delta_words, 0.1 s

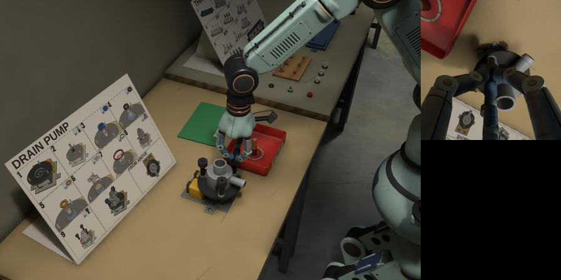R 70 848 924, -1 100 1, -35 0 -94, 6, tips 0 -11 147, 10 5 147, -9 5 147. Base. Camera 976, 0 65 76, 100 -1 0

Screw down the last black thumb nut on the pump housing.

R right 1 down 12 cw 30 open 2t500499501i500501501m498502501 B500500500
